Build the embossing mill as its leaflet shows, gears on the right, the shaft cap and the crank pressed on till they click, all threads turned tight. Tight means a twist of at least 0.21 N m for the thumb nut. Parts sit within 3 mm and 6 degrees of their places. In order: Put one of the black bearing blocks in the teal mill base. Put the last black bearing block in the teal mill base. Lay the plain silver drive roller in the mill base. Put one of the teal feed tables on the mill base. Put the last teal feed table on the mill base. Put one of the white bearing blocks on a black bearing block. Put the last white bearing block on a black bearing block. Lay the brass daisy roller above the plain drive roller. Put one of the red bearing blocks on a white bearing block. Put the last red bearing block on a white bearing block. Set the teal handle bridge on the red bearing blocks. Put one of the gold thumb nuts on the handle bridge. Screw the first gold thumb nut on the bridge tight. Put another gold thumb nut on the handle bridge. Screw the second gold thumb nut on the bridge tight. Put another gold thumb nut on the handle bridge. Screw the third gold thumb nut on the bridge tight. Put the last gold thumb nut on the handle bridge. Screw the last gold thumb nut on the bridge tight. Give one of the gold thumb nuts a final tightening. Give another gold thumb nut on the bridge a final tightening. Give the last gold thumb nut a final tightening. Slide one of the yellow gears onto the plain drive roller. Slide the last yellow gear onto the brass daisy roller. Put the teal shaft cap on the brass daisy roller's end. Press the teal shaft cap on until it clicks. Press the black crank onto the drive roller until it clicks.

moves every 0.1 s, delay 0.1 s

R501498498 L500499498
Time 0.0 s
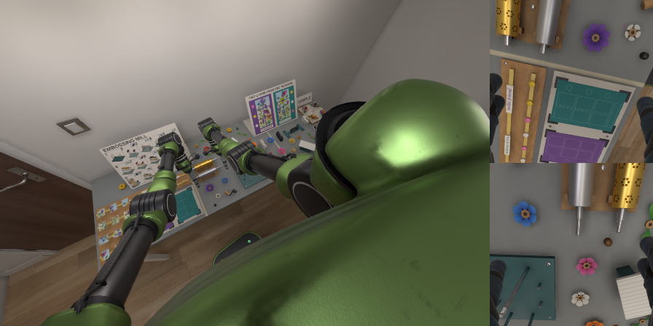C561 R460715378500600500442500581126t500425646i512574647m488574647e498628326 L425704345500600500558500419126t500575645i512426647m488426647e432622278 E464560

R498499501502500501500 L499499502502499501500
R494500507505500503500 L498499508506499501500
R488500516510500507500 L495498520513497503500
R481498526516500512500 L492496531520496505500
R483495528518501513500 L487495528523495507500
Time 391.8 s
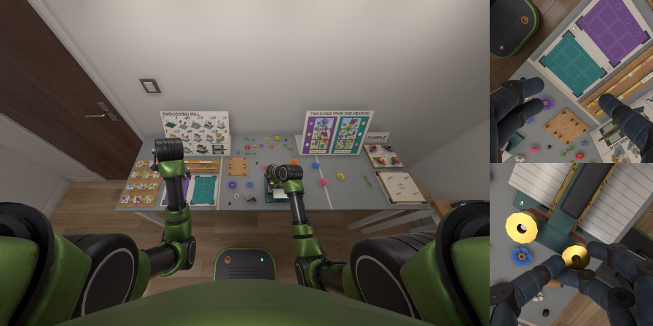C558 R533700343499600501559501419006t500485645i512523647m488493640e553657243 L428657338500600500434500575054t500536645i512466646m488465646e442655258 E500557

R502501497500520499500m500510505
R502501498500524499500i500497499m500509505
R502501498500521500500t500504498m500507504
R502501498500513500500
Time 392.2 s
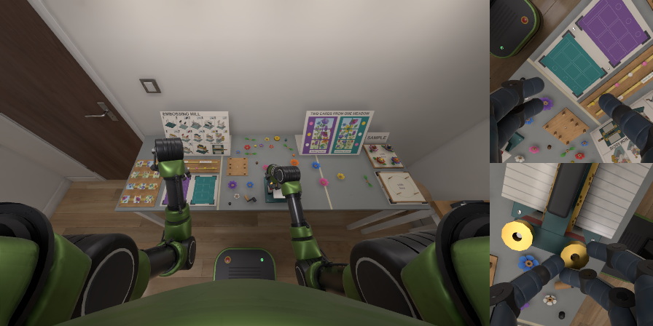C558 R533700343499600501538501407007t500485645i512522647m488495641e554657241 L428657338500600500434500575054t500536645i512466646m488465646e443655258 E500557

hold
Rt500505498m500503502
Rt500506498i500496499m500502501
Rt500507498i500495499m500501501
R503502498t500505498i500496499
R504501498t500502499i500499499m500501500
R506501499499500499500t500499500i500501500
Rt500498500i500503500m500503500
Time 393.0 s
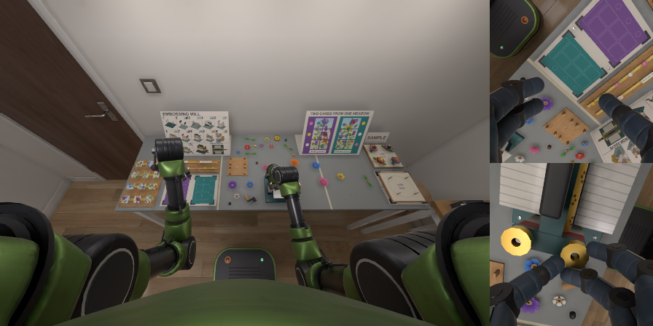C558 R534700343499600501535501406008t500484645i512523646m488495641e554657241 L428657339500600500434500575054t500536645i512466646m488465646e443655258 E500557

R506501499499499499500t500497500i500504500m500505501
R505501499500490499500t500496500i500505500m500506501
R505501499500478499500t500492500i500505500m500524505
R505501499500463499500t500494500i500501500m500533506
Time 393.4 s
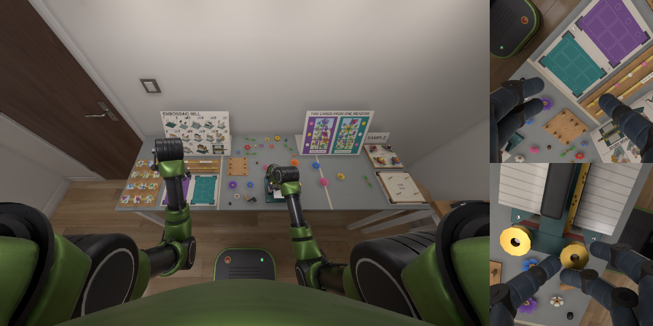C558 R534700343500600501543501410015t500480645i512528646m488496639e554657242 L429657338500600500434500575054t500536645i512466646m488465646e443655258 E500557

R505500498500452499500i500498500m500539507
R506499497500444499500t500499501i500495500m500544509
R507499495500442500500m500547509
R508499495500448500500i500493500m500552510
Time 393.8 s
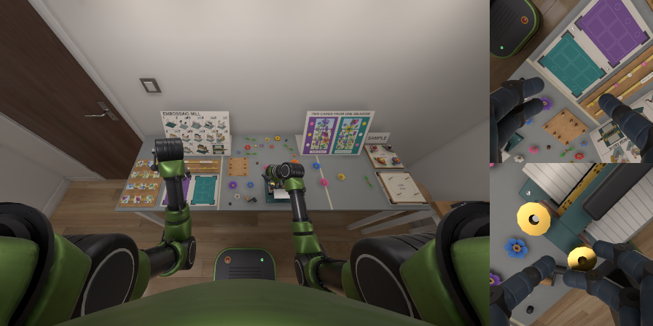C558 R534701343500600501584500446021t500476645i512529647m488499636e554656246 L429657338500600500434500575054t500536645i512466646m488465646e444655257 E500557

R509499495500457500500t500504500i500498499m500532513
R510498495499472500500t500505500i500498499m500520512
Rt500505500i500498499m500517511
Rt500505500m500519510
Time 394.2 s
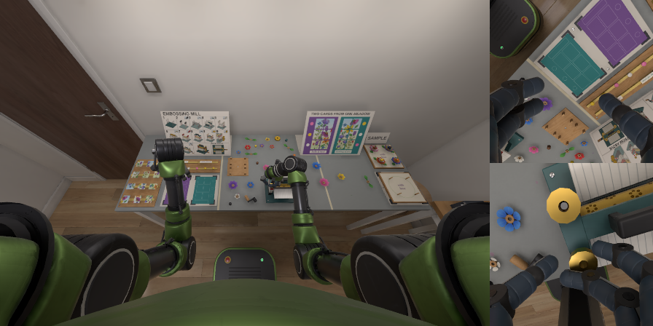C558 R534701342499600501598501481013t500480646i512528647m488493637e554656252 L429657338500600500434500575054t500536645i512466646m488465646e444655257 E500557

Rt500501500i500499500m500521510
Rt500508497i500493499m500517509
Rt500517493i500485496m500512507
Rt500524488i500479494m500506504
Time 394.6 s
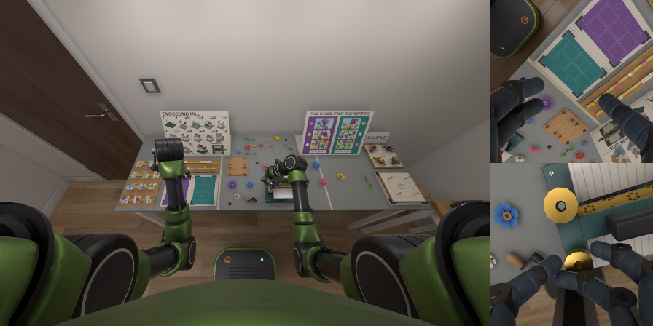C558 R534701342500600501598501482005t500485644i512522646m488491636e554656253 L429657338500600500434500575054t500536645i512466646m488465646e443655257 E500557

Rt500516493i500487496m500504505
Rt500512495i500492498m500506506
Ri500493498
Rt500512496i500494499
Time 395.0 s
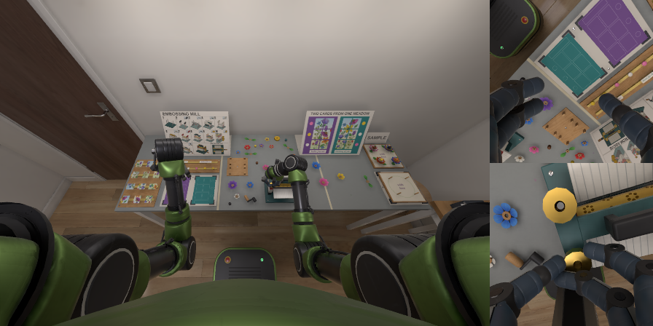C558 R534700343499600501598501482002t500486644i512520646m488490637e554656253 L428657338500600500434500575054t500536645i512466646m488465646e443655258 E500557

R504500497500501499500t500511496i500495499m500508506
R504500496500510499500t500510496i500496499m500509506
R504500496500522500500t500508497i500497499m500510506
R503500496500538500500t500507498m500510507
R503500496500549500500t500506499i500498500m500511507
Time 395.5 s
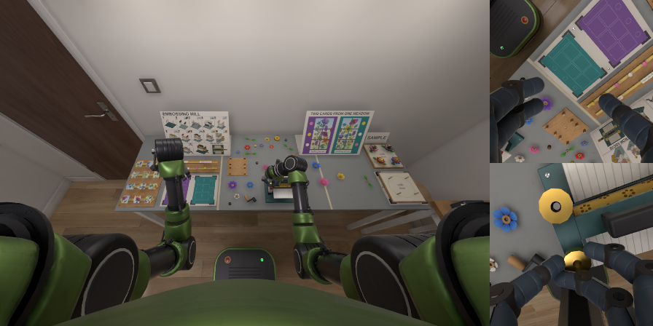C558 R534700342500600500593500463004t500485645i512521646m488490638e553656250 L428657338500600500434500575054t500536645i512466646m488465646e443655258 E500557

R502500497500549500500t500506499
R502501498500542500500t500505498i500499500
R502501498501527500500t500504499m500510506
R502501499501514500500t500503499i500499500m500511506
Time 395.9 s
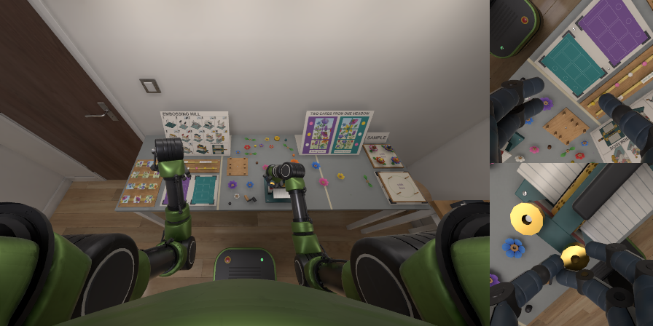C558 R534700343500600500564500423007t500484646i512523647m488493640e553657244 L428657339500600500434500575054t500536645i512466646m488465646e443655259 E500557

hold
Rt500502499m500511505
R503502498i500499499
hold
